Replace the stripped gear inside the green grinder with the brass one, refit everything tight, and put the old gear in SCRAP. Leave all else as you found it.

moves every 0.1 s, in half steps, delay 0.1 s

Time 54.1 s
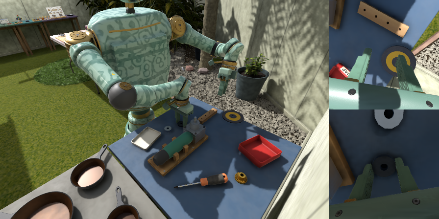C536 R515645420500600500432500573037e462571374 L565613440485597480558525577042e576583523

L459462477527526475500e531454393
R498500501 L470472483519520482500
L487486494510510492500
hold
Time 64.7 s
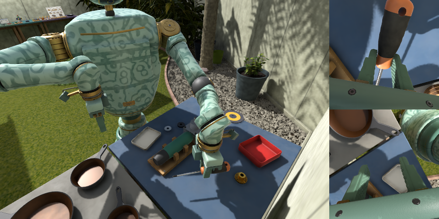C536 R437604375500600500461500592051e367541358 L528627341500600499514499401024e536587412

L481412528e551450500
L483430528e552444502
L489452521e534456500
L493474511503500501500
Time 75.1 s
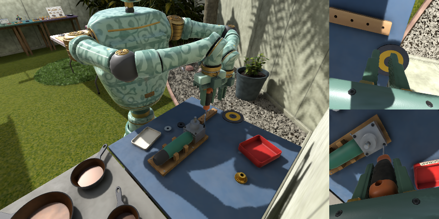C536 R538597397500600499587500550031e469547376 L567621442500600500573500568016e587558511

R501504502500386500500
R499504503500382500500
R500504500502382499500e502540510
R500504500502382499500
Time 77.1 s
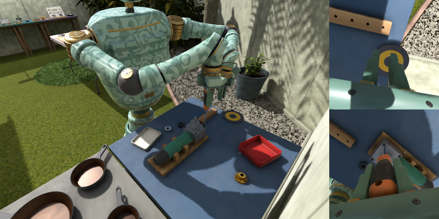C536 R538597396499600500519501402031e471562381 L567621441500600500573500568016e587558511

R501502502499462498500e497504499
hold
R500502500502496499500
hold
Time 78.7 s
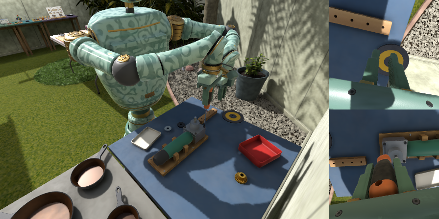C536 R539595397500600500431500427031e469550377 L568621441500600500573500568016e587558511

R500498500500616500500
R498498501499616498500
R498500501499616498500
R498500501500616500500
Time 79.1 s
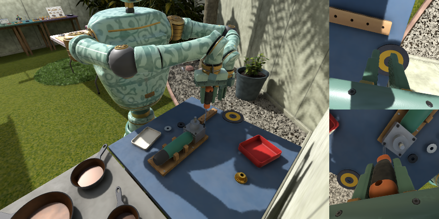C536 R539595397501600500400501507031e469542376 L568621442500600500573500568016e587558511

R498498501501616502500
R498498501500614500500
R498498501500616500500
R498498501500616500500
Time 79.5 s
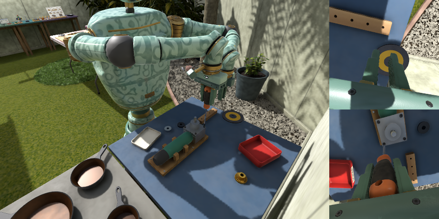C536 R539595397501600500442500582031e469535377 L568621442500600500573500568016e587558511

R498498501500614500500
R498500501500616500500
R498500501498616501500
R500498500498616501500
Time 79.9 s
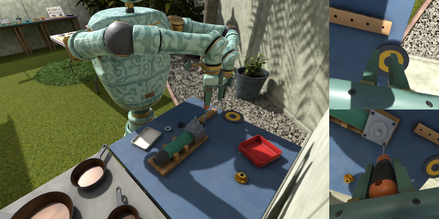C536 R538595397500600500526500596031e469528379 L568621441500600500573500568016e587558511

R500498500500612500500e500476513
R498498501500594500500e501496502
R498498501500568500500
R499500498500538500500e500500500
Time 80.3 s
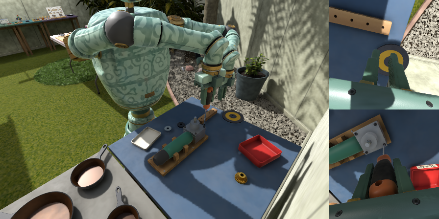C536 R539595397500600500589500546031e470523382 L568621442500600500573500568016e587558511

hold
hold
R498498501
hold
R500500500
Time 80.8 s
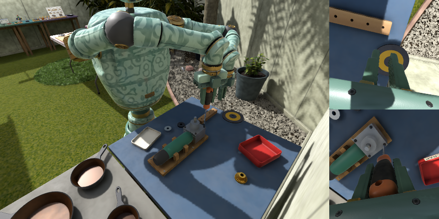C536 R539595396500600500595500531031e470523382 L567621441500600500573500568016e587558511

R502502499
R502510499
R500514500497496499500
R498510501499474498500
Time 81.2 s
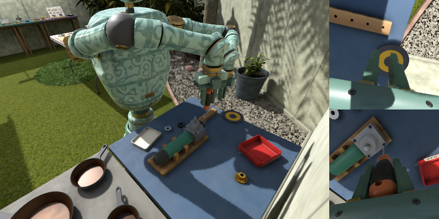C536 R539596396499600500595500531031e470524382 L568621442500600500573500568016e587558511

R498508501500444500500
R500508500500416500500
R500508500502394499500
R500508500502384499500
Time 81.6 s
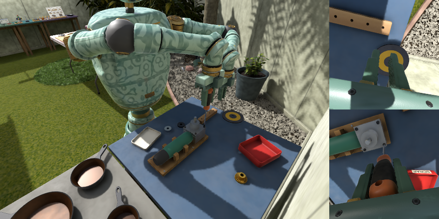C536 R539596396500600499569501572031e470527380 L567621442500600500573500568016e587558511

R500508500502384499500
R500508500502384499500
R500508500502382499500
R500508500502382499500
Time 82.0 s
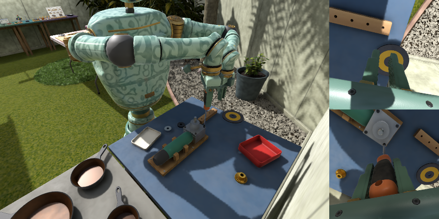C536 R539596396500600500488500599031e469535377 L567621442500600500573500568016e587558511

R500506500502382499500
R500506500502382499500
R498506501500382500500
R499506503500382500500
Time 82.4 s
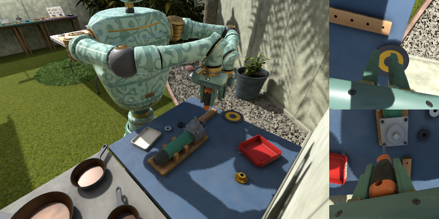C536 R539596396500600500415500553031e469543376 L567621442500600500573500568016e587558511

R498506501502384499500
R498506501502382499500
R498506501502384499500
R500506500500382500500
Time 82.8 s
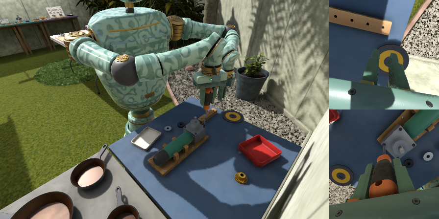C536 R538596396500600500405500468031e469551376 L567621442500600500573500568016e587558511

R500506500501382502500
R498506501500382500500
R498504501500382500500
R498504501500382500500
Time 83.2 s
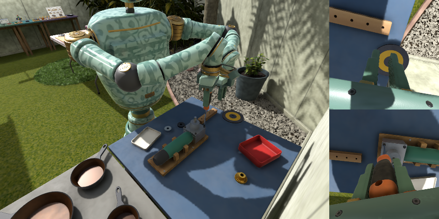C536 R538596397500600500465500406031e470557378 L568621442500600500573500568016e587558511

R498504501501388502500
R497504499501406502500e501518508
R497504499500430500500
R498496501500460500500
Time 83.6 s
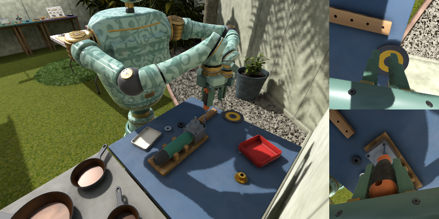C536 R538596397500600500540500408031e470562381 L568621442500600500573500568016e587558511

R500488500501490502500
R500486500501524502500
R498494501500554500500
R498498501499584498500
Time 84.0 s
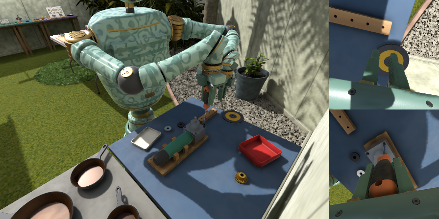C536 R538595396499600500537500407031e471561381 L568621442500600500573500568016e587558511

R500498500499604498500
R500498500500612500500
R498498501500616500500
R500498500500616500500e495476493
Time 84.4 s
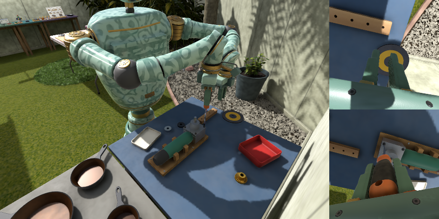C536 R538595396500600500449500414031e469552377 L568621442500600500573500568016e587558511

R500500500500616500500
R501500502500616500500
R500498500499616498500
R498498501500616500500
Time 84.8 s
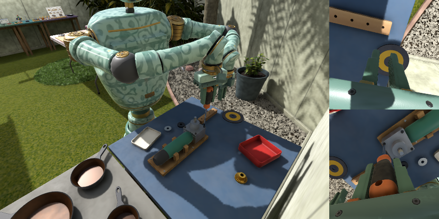C536 R539595396500600500403500474031e469548377 L568621441500600500573500568016e587558511

R498498501500614500500
R500498500500616500500
R500500500500616500500
R500500500500616500500
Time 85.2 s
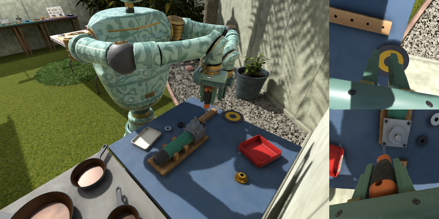C536 R539595396500600500419500558031e469540376 L568621442500600500573500568016e587558511

R498498501500614500500
R498498501500614500500
R498498501498616501500
R498498501500614500500
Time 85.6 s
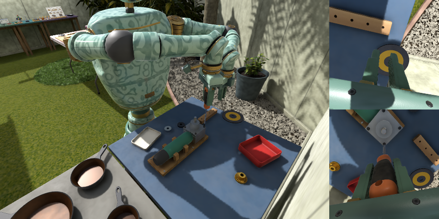C536 R539595396500600500494500600031e469533377 L568621441500600500573500568016e587558511

R500498500500614500500
R500500500500616500500
R500500500498614501500
R498498501498594501500
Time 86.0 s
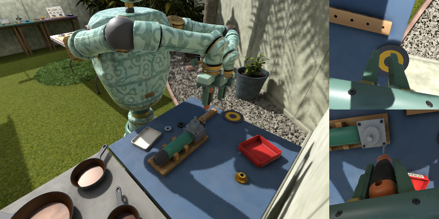C536 R539595396500600500573500568031e470526381 L568621441500600500573500568016e587558511

R498498501499570498500e503496501
R498498501499536498500
R499498498500512500500
R500498500
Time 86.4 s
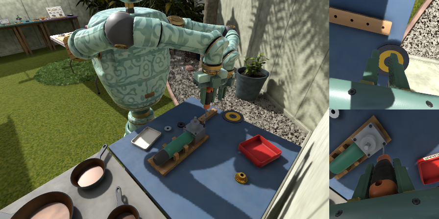C536 R539595396500600499595500531031e470523382 L567621441500600500573500568016e587558511

hold
hold
hold
R499502503
R499504503
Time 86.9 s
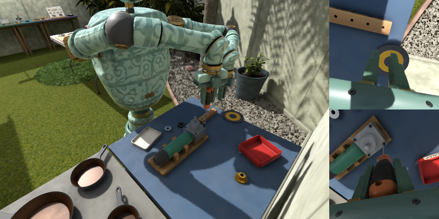C536 R539595396500600500595500531031e470523382 L568621441500600500573500568016e587558511

R499510503
R498514501500496500500
R498510501500474500500
R498508501500446500500
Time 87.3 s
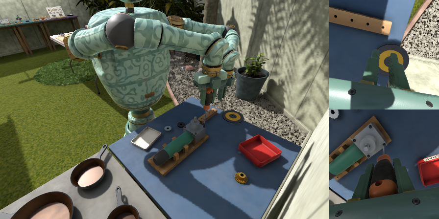C536 R539596397500600499594500535031e470524382 L567621442500600500573500568016e587558511

R500508500502416499500
R500508500503394501500
R500508500502384499500
R500508500502382499500
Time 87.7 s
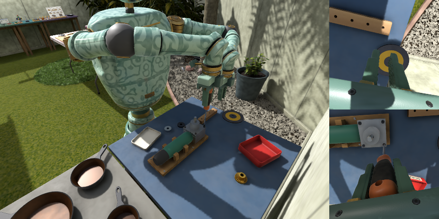C536 R539596397500600499552501586031e470530379 L567621442500600500573500568016e587558511

R500508500502382499500
R500508500502382499500
R498508501502382499500
R499508503502384499500
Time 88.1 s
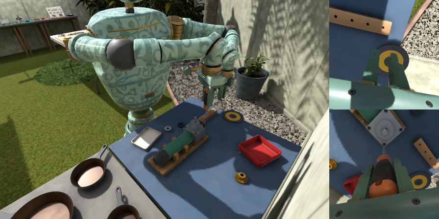C536 R539596396500600499466501594031e469538377 L567621442500600500573500568016e587558511

R501508502502384499500
R501506502503384501500
R499506503503382501500
R499506503502382499500
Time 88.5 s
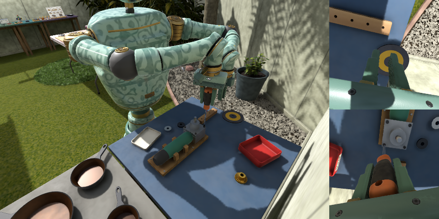C536 R539596396500600500406500534031e469545376 L567621442500600500573500568016e587558511

R498506501502382499500
R498506501503382501500
R498506501503384501500
R499506503503382501500
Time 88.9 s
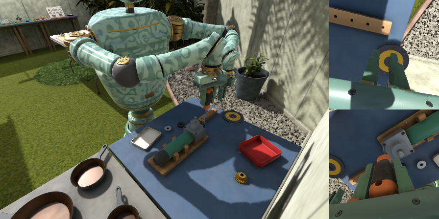C536 R538596396500600500415500448031e469552377 L568621442500600500573500568016e587558511

R499506503503384501500
R496506501503382501500
R496506501503382501500
R496506501501386502500e502524510
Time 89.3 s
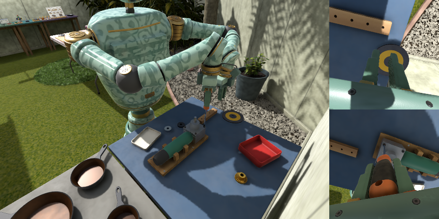C536 R538596397500600500487500401031e470559379 L568621442500600500573500568016e587558511

R498506501501406502500
R498504501501430502500
R498496501501460502500
R498488501501490502500
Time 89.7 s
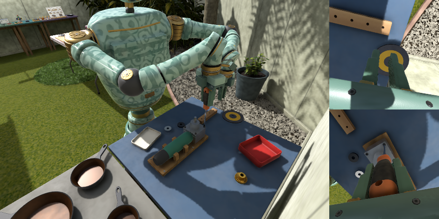C536 R538596397500600499548499412031e471563381 L568621442500600500573500568016e587558511

R498488501500524500500
R498494501500554500500
R500498500502584499500
R500498500502604499500
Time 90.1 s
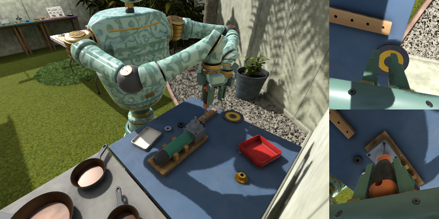C536 R538595397499600500522500403031e471560380 L567621442500600500573500568016e587558511

R498498501500614500500
R498498501498614501500
R500498500499616498500e497476492
R500498500499616498500
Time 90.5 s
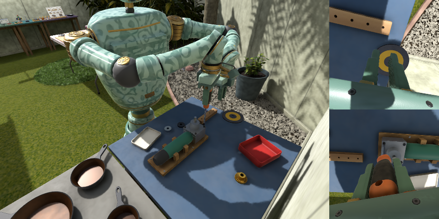C536 R538595397499600500440500420031e470552377 L567621442500600500573500568016e587558511

R500500500500616500500
R500500500500614500500
R500498500500614500500
R498498501500614500500
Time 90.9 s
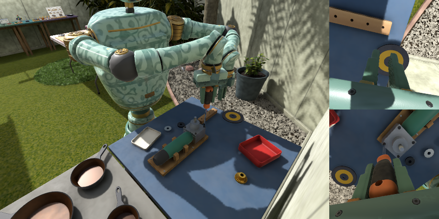C536 R538595397500600500400500496031e469546376 L568621442500600500573500568016e587558511

R498498501500614500500
R499498503500616500500
R500500500500616500500
R500500500500614500500
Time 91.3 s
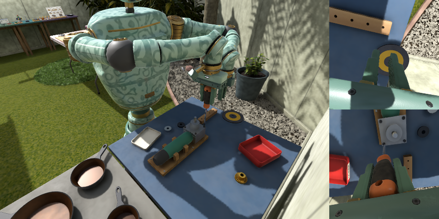C536 R538595397501600500433500575031e469538376 L568621441500600500573500568016e587558511

R500498500500616500500
R498498501500614500500
R498498501500616500500
R500498500500616500500
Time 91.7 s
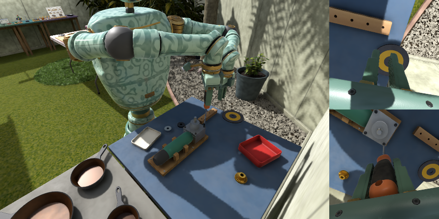C536 R539595396501600500516500599031e469531378 L568621441500600500573500568016e587558511

R500498500498614501500
R498500501498610501500
R498498501500594500500
R500498500500570500500e502492506
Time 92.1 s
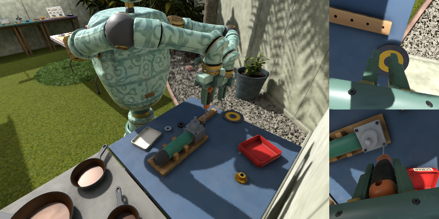C536 R539595396500600499585501553031e470524382 L568621442500600500573500568016e587558511

R499498498500538500500
hold
R498500501
hold
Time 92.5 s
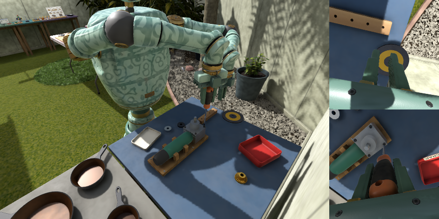C536 R539595396500600500595500531031e470523382 L568621441500600500573500568016e586558511

hold
R500500500
R500504500
R500510500
R498514501499496498500
R498510501499474498500
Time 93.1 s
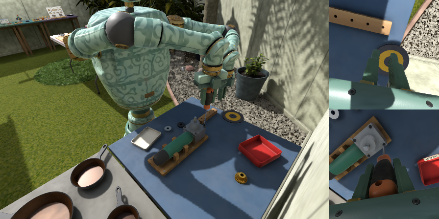C536 R539596396500600500595500531031e470524382 L568621441500600500573500568016e586558511

R500508500500446500500
R500508500501416502500
R500508500500394500500
R500508500502386499500
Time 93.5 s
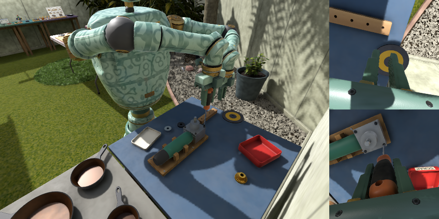C536 R539596396500600499576501565031e470527380 L568621442500600500573500568016e586558511

R500508500502384499500
R500508500502382499500
R500508500502384499500
R500508500502384499500
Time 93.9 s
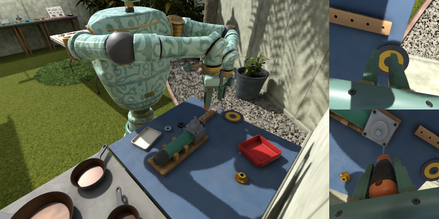C536 R539596396500600499498501600031e469535377 L567621442500600500573500568016e586558511

R500508500502382499500
R500508500502382499500
R498506501502382499500
R499506503502384499500
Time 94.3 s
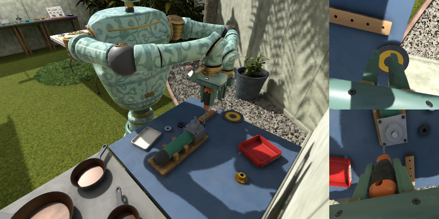C536 R539596396500600500422500562031e469543376 L567621442500600500573500568016e586558511

R499506503501384502500
R499506503501382502500
R498506501503382501500
R498506501503382501500
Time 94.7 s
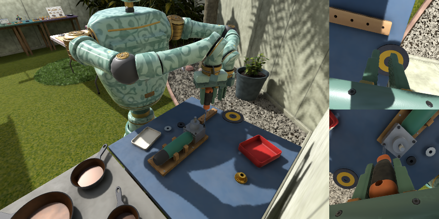C536 R538596397500600500402500479031e469550377 L567621442500600500573500568016e586558511

R498506501503382501500
R498506501500384500500
R498506501500384500500
R498504501501382502500
